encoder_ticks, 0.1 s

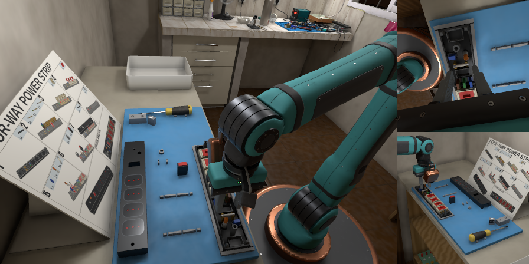R joints -24 -14 117 0 77 104, 467 175 64, 0 -1 -100, 99 16 0, 36. Camera 601 490 514, -12 -78 -61, -99 9 9
1780,1885,3382,2044,2925,3233,36

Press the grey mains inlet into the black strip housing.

1853,1890,3360,2046,2943,2976,36
